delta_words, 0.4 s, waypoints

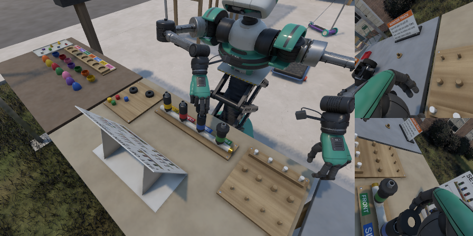R 87 521 540, -1 100 0, 1 0 -100, 48, tips 15 14 125, 24 77 125, 6 76 125, -10 42 60, -22 40 55. L 445 574 287, 0 100 1, 4 -1 100, 39, tips 15 -20 125, 24 -73 125, 6 -73 125, -10 -40 66, -21 -39 59. Base. Camera 699, -3 73 68, 100 3 0

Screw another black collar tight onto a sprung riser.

R down 22 near 1 tipaway 0 close 15t500506500i500498500m500497500r500500500l500500500 L right 0t500501500i500500500m500500500l500500500 B500500500
